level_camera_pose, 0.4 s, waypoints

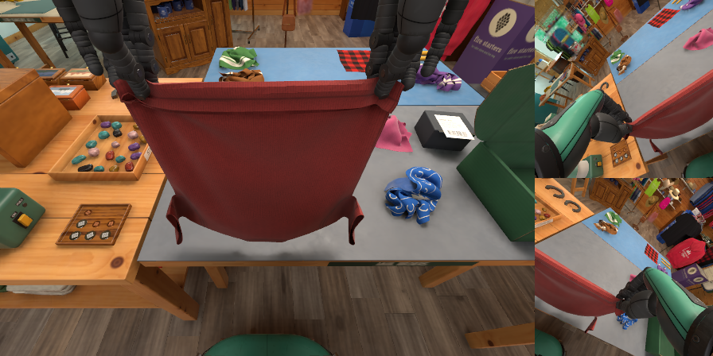R 120 112 227, 0 100 0, -1 0 100, 0, tips 15 40 125, 22 52 126, 4 50 126, -12 47 122, -27 49 109. L -128 109 225, 0 100 0, 1 0 -100, 0, tips 15 -37 125, 21 -50 126, 4 -48 126, -12 -47 122, -27 -49 109. Base. Head 0 43. Camera 498, 0 76 65, 100 0 0
R530528307500600500499500600000t500500500i500500500m500500500r500500500l500500500 L468527306500600500501500400000t500500500i500500500m500500500r500500500l500500500 B500500500 E500500

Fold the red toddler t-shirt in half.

R530534314500600500499500600000t506543475i496472486m502488494l500501500 L468533314500600500501500400000t506456475i497526487m502511493r500499500l500499500
